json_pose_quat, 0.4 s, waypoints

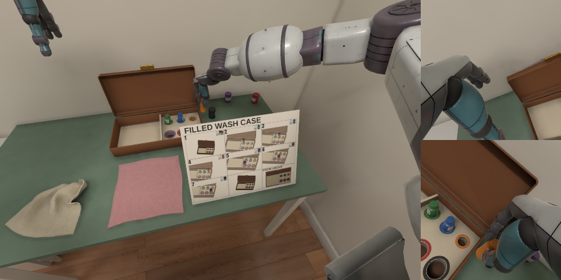R 843 -271 152, 2 1 -100, 100 7 2, 18, tips 21 38 153, 30 77 154, 5 77 155. L 850 171 477, 0 0 -100, -100 0 0, 119, tips 22 14 152, 30 -130 154, 6 -130 154. Base. Head -23 48. Camera 182 -31 654, 62 -26 -74, -39 -92 0
{"right": {"position": [0.843, -0.271, 0.152], "rotation": [0.002, 0.682, 0.732, 0.009], "gripper": 0.018, "thumb": [0.021, 0.038, 0.153], "index": [0.030, 0.077, 0.154], "middle": [0.005, 0.077, 0.155]}, "left": {"position": [0.850, 0.171, 0.477], "rotation": [0.001, -0.707, 0.707, 0.000], "gripper": 0.119, "thumb": [0.022, 0.014, 0.152], "index": [0.030, -0.130, 0.154], "middle": [0.006, -0.130, 0.154]}, "base": [0.000, 0.000, 0.000], "head": [-0.402, 0.836]}

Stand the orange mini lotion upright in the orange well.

{"right": {"position": [0.874, -0.225, 0.132], "rotation": [0.007, 0.763, 0.647, 0.005], "gripper": 0.004, "thumb": [0.023, 0.054, 0.148], "index": [0.029, 0.066, 0.150], "middle": [0.006, 0.072, 0.153]}, "left": {"position": [0.851, 0.171, 0.477], "rotation": [0.000, -0.708, 0.707, 0.000]}}
